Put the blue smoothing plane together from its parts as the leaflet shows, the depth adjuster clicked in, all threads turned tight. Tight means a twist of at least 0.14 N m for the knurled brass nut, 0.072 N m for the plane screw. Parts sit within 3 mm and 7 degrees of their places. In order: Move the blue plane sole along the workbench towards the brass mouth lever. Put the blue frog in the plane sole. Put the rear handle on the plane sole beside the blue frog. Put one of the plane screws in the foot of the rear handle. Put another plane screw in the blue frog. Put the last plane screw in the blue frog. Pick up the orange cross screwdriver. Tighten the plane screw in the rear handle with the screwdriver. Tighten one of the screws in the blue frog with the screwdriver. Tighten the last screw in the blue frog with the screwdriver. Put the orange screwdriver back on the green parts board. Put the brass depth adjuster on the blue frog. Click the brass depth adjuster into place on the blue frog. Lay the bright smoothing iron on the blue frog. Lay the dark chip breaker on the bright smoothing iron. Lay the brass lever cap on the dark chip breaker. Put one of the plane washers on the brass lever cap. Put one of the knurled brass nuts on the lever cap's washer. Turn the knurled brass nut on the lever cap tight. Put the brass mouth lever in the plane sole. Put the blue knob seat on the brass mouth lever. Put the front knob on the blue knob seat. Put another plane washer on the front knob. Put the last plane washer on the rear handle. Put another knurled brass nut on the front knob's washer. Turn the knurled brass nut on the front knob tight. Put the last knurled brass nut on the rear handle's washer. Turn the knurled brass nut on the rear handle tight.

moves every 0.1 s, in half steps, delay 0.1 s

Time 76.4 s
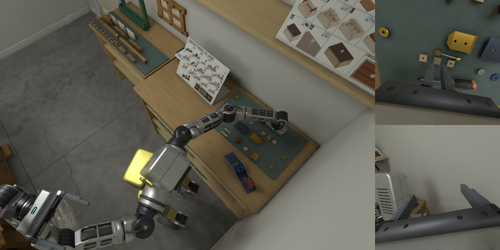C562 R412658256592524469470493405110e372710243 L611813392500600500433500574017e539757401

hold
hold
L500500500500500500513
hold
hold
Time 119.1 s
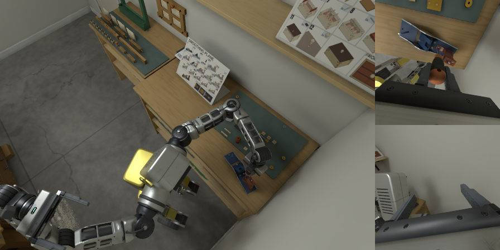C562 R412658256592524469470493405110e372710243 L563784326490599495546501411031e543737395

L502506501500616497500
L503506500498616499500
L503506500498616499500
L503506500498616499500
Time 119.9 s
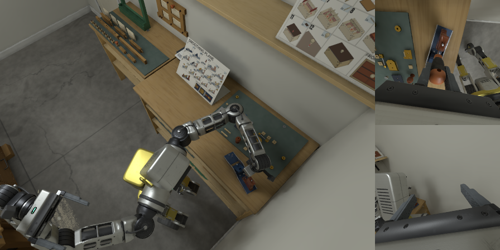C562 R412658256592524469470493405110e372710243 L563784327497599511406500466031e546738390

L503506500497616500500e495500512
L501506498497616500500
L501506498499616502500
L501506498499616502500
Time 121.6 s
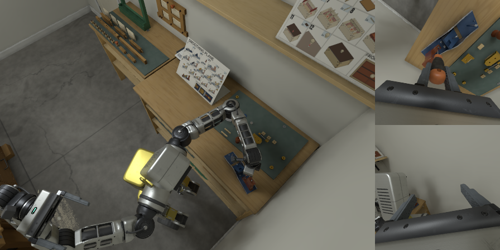C562 R412658256592524469470493405110e372710243 L564783327509599496535500593031e542741398

L501498498501390498500
L500498500500386500500
L500500500498386499500
L500500500498386499500
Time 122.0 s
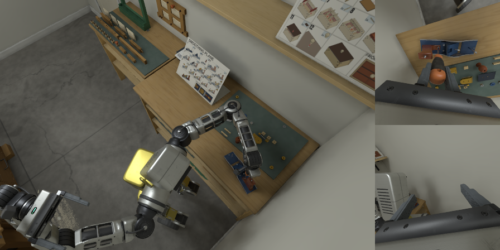C562 R412658256592524469470493405110e372710243 L563783327509600504456500590031e544738394

L498500499500386500500
L498500499500386500500e505490485
L500500500501388498500
L502498501501388498500
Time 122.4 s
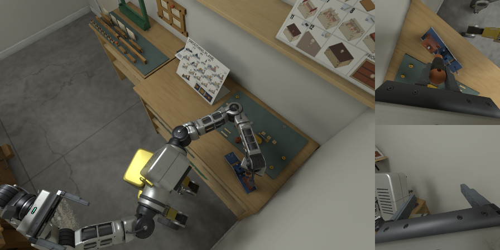C562 R412658256592524469470493405110e372710243 L563783326503599510403500526031e545737390

L500500500500386500500
L500500500498386499500
L500500500498386499500
L500500500500386500500e496494507
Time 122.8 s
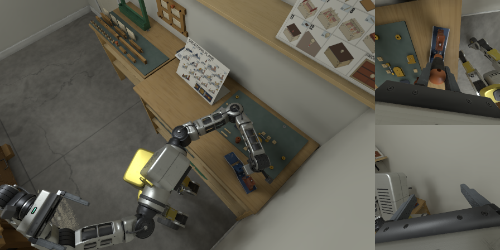C562 R412658256592524469470493405110e372710243 L563783326495600508417500444031e545738391

L500500500500386500500
L500498500501386498500
L500500500500386500500
L500500500500386500500
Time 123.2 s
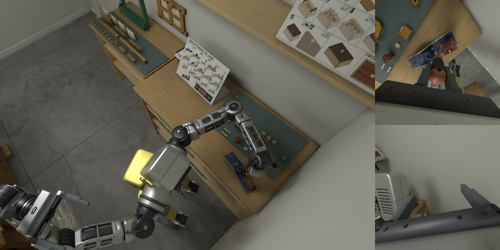C562 R412658256592524469470493405110e372710243 L563783326490600502488500401031e544737393

L500500500500386500500
L500500500500386500500e490492518
L500500500500386500500
L500498500500394500500
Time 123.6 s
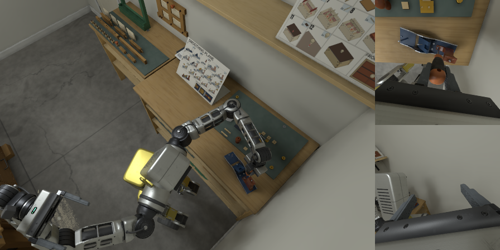C562 R412658256592524469470493405110e372710243 L564783326493599493567500426031e542736398

L500502500500434500500
L500504500
L500506500
L500510500
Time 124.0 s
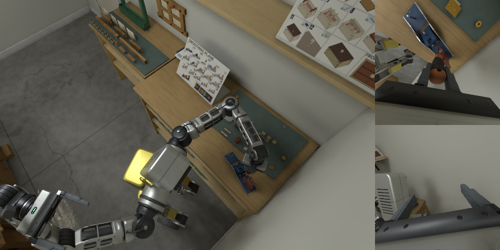C562 R412658256592524469470493405110e372710243 L563783326496599491591500458031e541736399

hold
L500512500
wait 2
L500512500502484501500
L502512501502472501500
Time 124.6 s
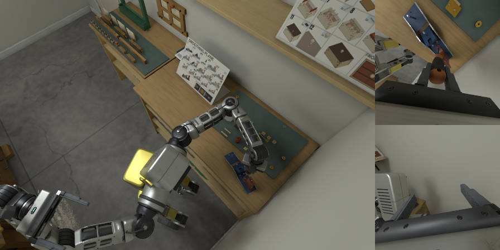C562 R412658256592524469470493405110e372710243 L563783326496600491593500463031e541736399

L502510501499480502500
L502508501499492502500
L500502500
L498494499
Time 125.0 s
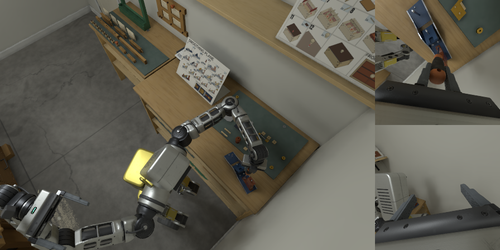C562 R412658256592524469470493405110e372710243 L564783327497599490596500472031e541736399

L498490499500506500500
L500486500500510500500
L500492500500512500500
L500498500500512500500
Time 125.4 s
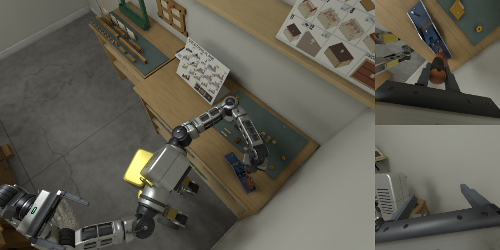C562 R412658256592524469470493405110e372710243 L564781326496599490594500466031e541736399

L499500502500512500500
L499500502500512500500
L500500500500512500500
L501500498500512500500
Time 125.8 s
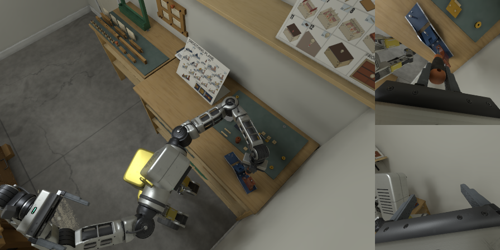C562 R412658256592524469470493405110e372710243 L563782327495599491591500459031e541736399

hold
hold
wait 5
L497504500
L497508500
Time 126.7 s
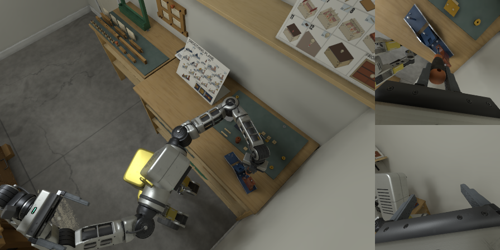C562 R412658256592524469470493405110e372710243 L563782326495599491589500455031e541736399

L498508499
L498506499499502502500
L500506500
L500506500500500500500
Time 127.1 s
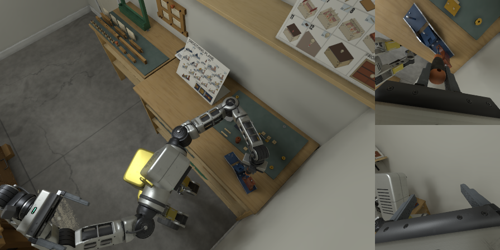C562 R412658256592524469470493405110e372710243 L563783326494599490589501454031e541737399

L500506500
hold
L499504502
hold
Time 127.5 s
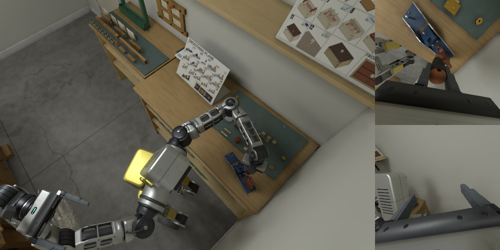C562 R412658256592524469470493405110e372710243 L563784326495599490589500454031e541737399

hold
L500504500
L500504500502508501500
L500506500502546501500e504496493
